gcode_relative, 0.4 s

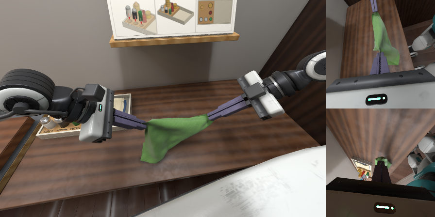R 327 -271 975, 27 58 -77, -96 16 -22, 2. L 371 -27 975, 6 -63 -77, -96 17 -22, 3. Base. Head -19 49. Camera 144 -25 1303, 62 -21 -75, -32 -95 0

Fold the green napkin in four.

T1 G91 G1 X30.6 Y-5.0 Z-37.0 A-2.5 B2.1 C-0.6 S0.0
T2 G91 G1 X30.5 Y-5.7 Z-36.4 A3.1 B1.0 C0.7 S2.2
